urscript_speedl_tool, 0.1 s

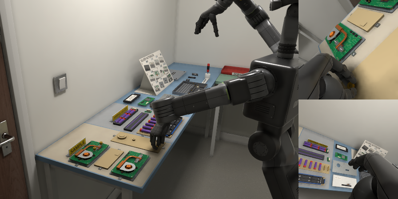R 285 174 1334, 0 100 0, -70 0 71, 96, tips 15 -12 123, 21 106 124, 4 106 125, -13 107 122, -28 104 102. L 53 704 1151, 0 100 -1, 56 1 83, 7, tips 15 -34 125, 24 -54 126, 6 -58 126, -10 -40 66, -21 -39 60. Base. Camera 725, 1 37 93, 100 -3 0

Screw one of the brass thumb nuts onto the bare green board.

speedl(in_tool([0.000, 0.000, 0.000, 0.00, 0.00, 0.00]), a=5) # right
rq_move(0) # right
set_thumb([0.000, 0.000, 0.000]) # right
set_index([0.000, 0.000, 0.000]) # right
set_middle([0.000, 0.000, 0.000]) # right
set_ring([0.000, 0.000, 0.000]) # right
set_little([0.000, 0.000, 0.000]) # right
speedl(in_tool([0.000, 0.000, 0.000, 0.00, 0.00, 0.00]), a=5) # left
rq_move(255) # left
set_thumb([0.000, 0.000, 0.000]) # left
set_index([0.000, -0.010, 0.015]) # left
set_middle([0.000, 0.000, 0.000]) # left
set_ring([0.000, 0.000, 0.000]) # left
set_little([0.010, 0.000, -0.001]) # left
set_base([0.000, 0.000, 0.00])
